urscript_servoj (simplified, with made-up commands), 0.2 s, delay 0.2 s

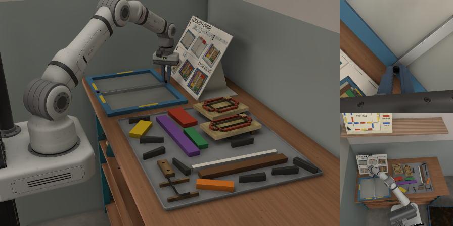R joints -36 54 64 0 62 162, 617 404 37, -1 0 -100, -80 60 1, 12. Torso joints 447. Base. Camera -35 -1199 692, 35 83 -43, 92 -39 -1
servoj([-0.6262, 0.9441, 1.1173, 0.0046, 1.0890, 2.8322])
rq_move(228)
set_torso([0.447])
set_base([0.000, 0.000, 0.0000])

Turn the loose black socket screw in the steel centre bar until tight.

servoj([-0.6291, 0.9458, 1.1149, -0.0043, 1.0907, 2.9352])
rq_move(247)
